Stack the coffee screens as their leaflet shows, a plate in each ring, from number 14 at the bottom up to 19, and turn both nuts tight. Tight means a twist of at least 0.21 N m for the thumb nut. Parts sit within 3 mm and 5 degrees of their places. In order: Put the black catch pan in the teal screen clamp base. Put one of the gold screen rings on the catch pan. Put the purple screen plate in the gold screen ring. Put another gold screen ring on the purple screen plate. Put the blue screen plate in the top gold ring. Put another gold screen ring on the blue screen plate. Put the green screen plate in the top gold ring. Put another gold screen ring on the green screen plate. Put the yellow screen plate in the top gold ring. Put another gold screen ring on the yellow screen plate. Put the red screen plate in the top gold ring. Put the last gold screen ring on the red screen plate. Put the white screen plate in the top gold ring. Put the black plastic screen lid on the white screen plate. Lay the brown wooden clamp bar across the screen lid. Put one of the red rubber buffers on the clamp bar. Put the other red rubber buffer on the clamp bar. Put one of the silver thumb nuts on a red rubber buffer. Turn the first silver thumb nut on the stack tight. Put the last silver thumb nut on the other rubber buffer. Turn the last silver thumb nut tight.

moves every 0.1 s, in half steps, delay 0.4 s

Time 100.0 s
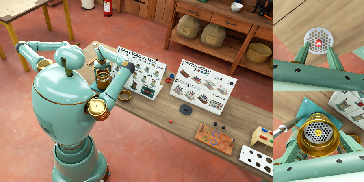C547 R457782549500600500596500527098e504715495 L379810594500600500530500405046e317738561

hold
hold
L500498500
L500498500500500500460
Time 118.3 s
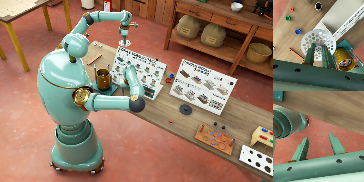C547 R508776492500600501600500504052e516711423 L495744600500600501498501400019e427706617

R570530415498510499500 L464528400499518502500
R573532415497510500500 L463530399497516500500
R571532416497510500500 L464528400497516500500
R573532415498510499500 L463528399497516500500
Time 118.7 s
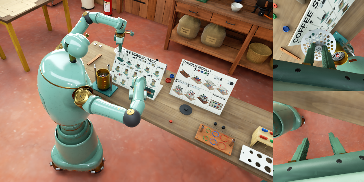C547 R523782475500600501600500496052e511718405 L487747579500600501486501401019e426704616

R572534412498510499500e484514475 L465526409499516502500
R572532412498510499500 L471520426499512502500
R573530415498510499500 L481514450497508500500
R573532415498510499500
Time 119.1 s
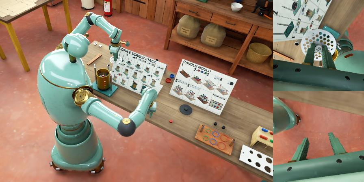C547 R537788460499600500600501490052e505724395 L481752560500600501476501403019e432703612

R571532416498510499500
R573532415497510498500
R573532415497508498500
R571532413498510499500
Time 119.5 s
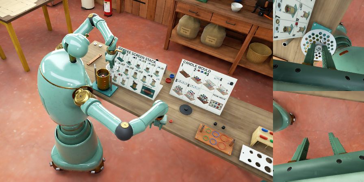C547 R554795440499600501598501482052e502728392 L475757544500600500467500406019e439701606

R565528421498510499500
R554522435
R536514457498504496500
R516508480
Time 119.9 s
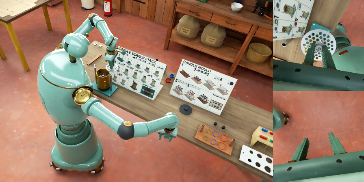C547 R570802422499600501597501475052e505730394 L475757544500600500467500406019e439702606

hold
hold
R501498498
hold
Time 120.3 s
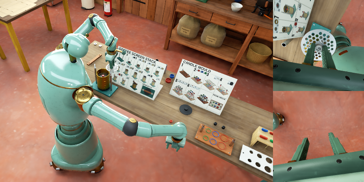C547 R580806411500600501596500470052e510733401 L475757544500600500467500406019e439702606

hold
B500499503
B500495512
B500488526
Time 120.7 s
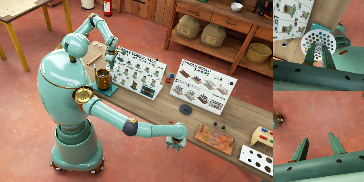C547 R580806410500600500596500471052e510733402 L475757544500600500467500406019e439702606

B501482540
B501477552
B501473561
B501469569
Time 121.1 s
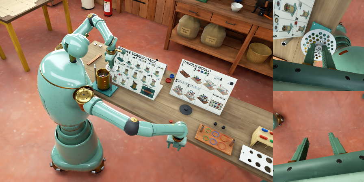C547 R583806414501600500596499473052e512733402 L474757545500600500469500405019e437702606

R498500499 B502467572
B502466575
B502466577
B502468571
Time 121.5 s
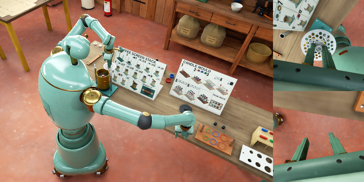C547 R598806436500600500599500489052e528733412 L470757547500600500485500401019e425702602

B502470565
B501474558
B500480546
R497496500500500500500 B500485533
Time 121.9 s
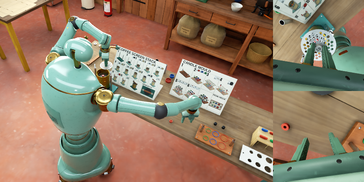C547 R613807469500600500599500511052e550733430 L463757549500600500507500400019e407702593

B500491519
hold
hold
R498498499
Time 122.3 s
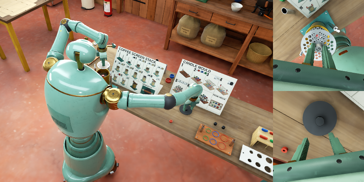C547 R618807494500600500596500527052e564733448 L458757550500600500523500403019e395702583

hold
hold
L498516499
L497536498
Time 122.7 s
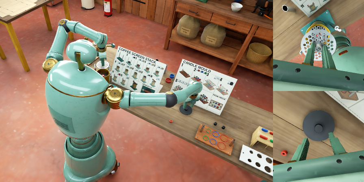C547 R619806497500600500596500529052e566733451 L457757550500600500525500403019e393702581

L497554498500498500500
L497562498
L497556498500498500500
L498540499
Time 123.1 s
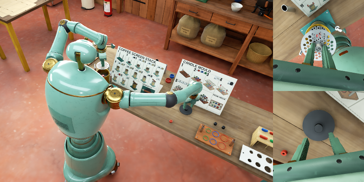C547 R619806497500600500596500529052e566733451 L457760550500600500525500403019e393702582

L498520499
hold
hold
hold
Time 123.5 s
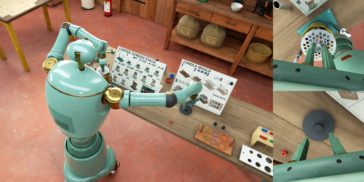C547 R619807497500600500596500529052e566733451 L457771550499600500526500404019e395709584

hold
hold
L498500499
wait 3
R499516512 L499512502
R499536524 L499524502
R499544520 L499528502
R499542507 L500524500
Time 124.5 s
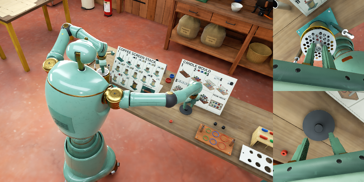C547 R619806497500600500596500529052e566733451 L457774550499600500527500404019e395711585

R500526497 L498522499
R500510497 L498520499
R498502499 L498512499
hold
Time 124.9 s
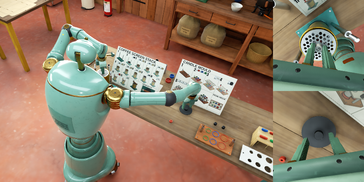C547 R619813501500600500596500529052e566737456 L457778550499600500527500404019e395714586

hold
R501498498500500500460
R500498500500500500460
R500500500500500500465 L500502500
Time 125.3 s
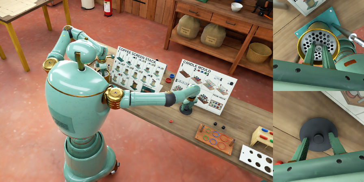C547 R619817501500600500596500529052e566739457 L456782550499600500527500404019e396717586

hold
hold
hold
hold
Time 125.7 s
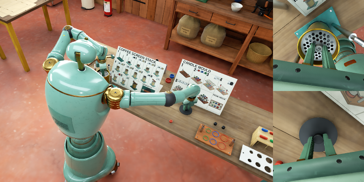C547 R619817501500600500596500529025e566739457 L456782550499600500527500404019e396717586

L500500500500500497521
hold
L500500500500500500500
hold
R498494499 L498494499
R494470501 L498472499
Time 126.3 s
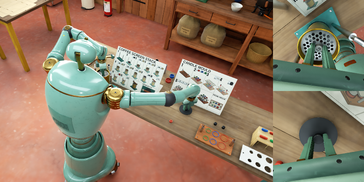C547 R619817501500600500596500529025e566739457 L456782550500600500527500404033e395717586

R488440503 L498448503500498500500e488474496
R468416508 L492430517500494500500e477462494
R449406516 L486426534500492500506
R431412522 L475452557500486500500
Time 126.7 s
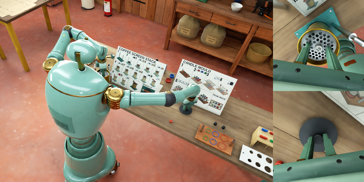C547 R619816500500600500596500529025e566739457 L456781550500600500527500404040e395717586

R419424525 L470488576502480501500
R411434529 L469520585502478501500
R405440530 L466540588500478500500
R400448530 L465550587500480500500
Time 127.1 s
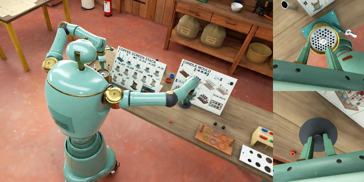C547 R611798503501600501596499529025e566730449 L454767555500600500531500405046e390709585

R398454532 L467552584502480501500
R396460532 L469554585502478501500
R394464534500502503500 L467554586501478498500
R393466532 L467552586501478498500
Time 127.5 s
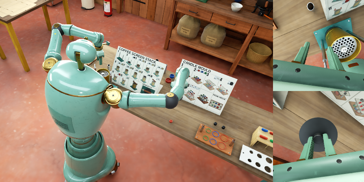C547 R592785509501600500596499529025e565725442 L447772573500600499546499411046e378713586

R392464534e498476532 L467554586503478500500
R393466532e496470538 L469554585503480500500
R393466532 L467554586502480501500
R393466532 L467552584502478501500
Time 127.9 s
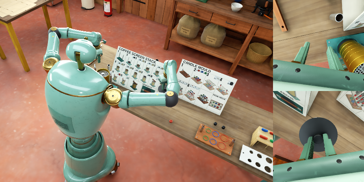C547 R570777515501600500596499528025e564722442 L440783591500600499559499419046e370722587

R392466534 L467552584503478500500
R392468534 L467552586501480498500
R392468534 L470552583501480498500
R393468532 L477544568503482500500
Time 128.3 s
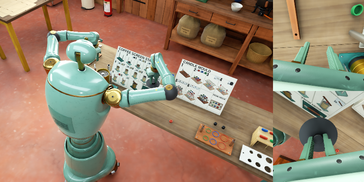C547 R551770521501600500596499528025e563716450 L434793607500600499570500428046e366731588

R391466531 L482532552503488500500
R393466532e461464579 L490516528503494500500
R392466534 L495506509
R390466533502502501500
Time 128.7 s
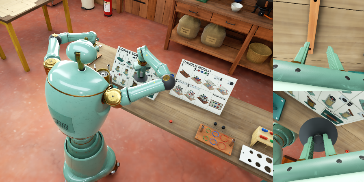C547 R525763529501600500596499528025e560710463 L426806627500600499581499441046e367737588

R391466531 L501498498
R390466533
R392468534
R389472534
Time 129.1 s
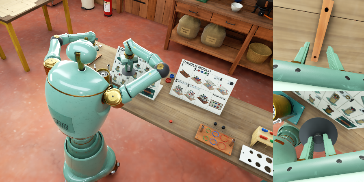C547 R503756536501600500596499528025e552703480 L424809633500600500583500445046e369740589

R390480533
R397506531
R408538526
R434572519
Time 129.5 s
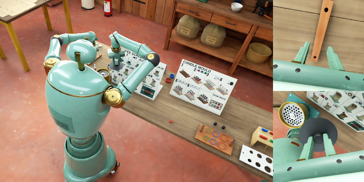C547 R480749542501600500596499527025e539697496 L424809632500600500583500445046e369740589

R460594512
R482590504
R493570499
R497542498
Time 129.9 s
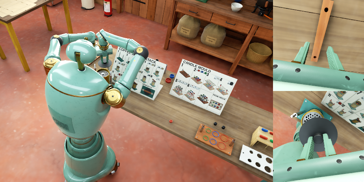C547 R460753548501600500596499527025e523697509 L424809632500600500583500445046e369740589

hold
hold
hold
R500512497 L500520500500498500500
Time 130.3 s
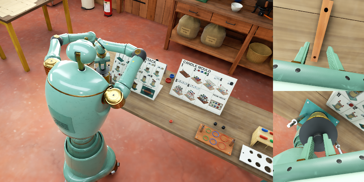C547 R457770549500600500596500527025e521706516 L424809632500600500583500445046e369740589

R501524496 L500542503
R500528497 L500548503
R501520498 L500536500
R500510497 L498522499
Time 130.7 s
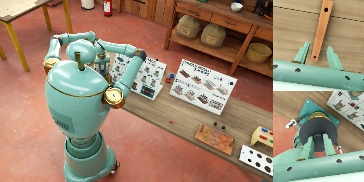C547 R457771549500600500596500527025e521708516 L424809632500600500583500445046e369740589

L500508500
hold
hold
L500500497500500500460
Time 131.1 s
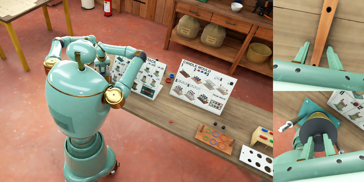C547 R457776549500600500596500527025e521711517 L424819633500600500584500446046e371745589

L500500497500500500460
L500498500500500500463
L500498500
hold
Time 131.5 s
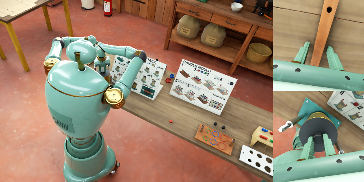C547 R457776549500600500596500527025e521711517 L424819633500600500584500446046e371745588

hold
R498504499500500500521
hold
hold
R501498498
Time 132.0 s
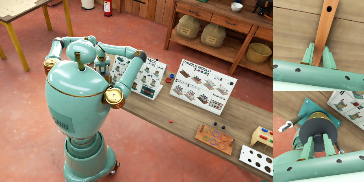C547 R457776549500600500596500527025e521711517 L424819633500600500584500446023e371745588

R501482498 L498482499
R506456499 L500454497
R516432502500496500500 L503424492500502500500
R531414506500492500500 L504402488500508500500
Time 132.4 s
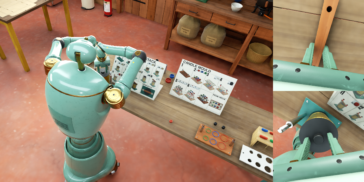C547 R457777549500600500596500527046e521711518 L424819633500600500584500446023e371745588

R550414511500490500500 L509396479500514500500
R570424517500486500500 L514394470499518502500
R584442520498484499500 L519398459499524502500e495446496
R594454523498482499500 L525400449499532502500e502446497
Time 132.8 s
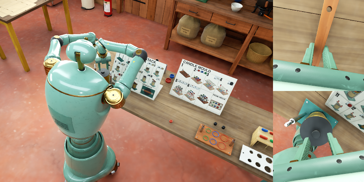C547 R459766550500600500596500529046e522706515 L425808632500600500583500444023e369741589

R597466523500480500500 L530412440499538502500e504454495
R603476525501478498500 L536418429499546502500
R605486525501478498500 L540430420499550502500
R604492526500478497500 L543440414499554502500
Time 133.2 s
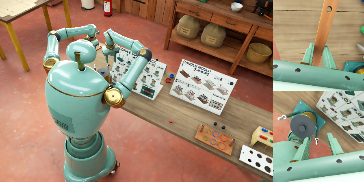C547 R475751554500600500592500539046e528698506 L428786625500600501574500432023e366731588

R605496525498478499500 L545450408499558502500
R603498525500478500500 L547460405497560500500
R604500526501478498500 L550468402497564500500
R605500525501480498500 L551474400499564502500
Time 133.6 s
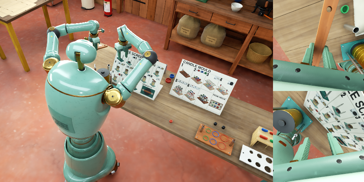C547 R497747559499600500585500553046e535696499 L436770610500600501546501411023e368722587

R603500525501480498500 L549478399499564502500
R603500525500478497500 L549480399498566499500
R592500522500480497500 L545482408498560499500
R572500519501484498500 L535486426499546502500
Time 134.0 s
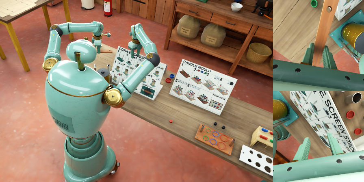C547 R519746565499600500575501566046e539698496 L446762591500600501503501400023e374716587

R548500513501490498500 L524490447499532502500
R521500506 L511494476498514499500
R503500502500498497500
L497500500
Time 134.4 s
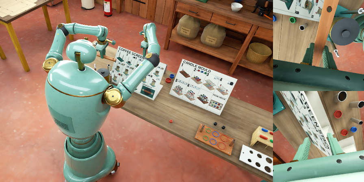C547 R540746570499600500565501576046e539700498 L456758571500600501460500408023e386713586

hold
hold
L493500479
L484504459
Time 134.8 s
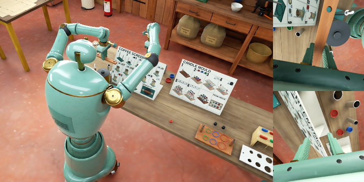C547 R544747572500600500562500579046e538701500 L459757567500600500451500413023e391712586

L479510443
L477514436
L481522447
L487526464e505520507
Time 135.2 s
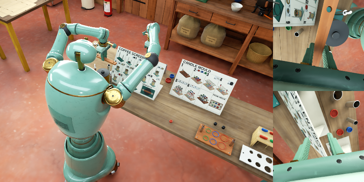C547 R544747572500600500562500579046e538701501 L458757565500600500451500413023e390712586

L494518482e506518505
Le502504501
hold
hold
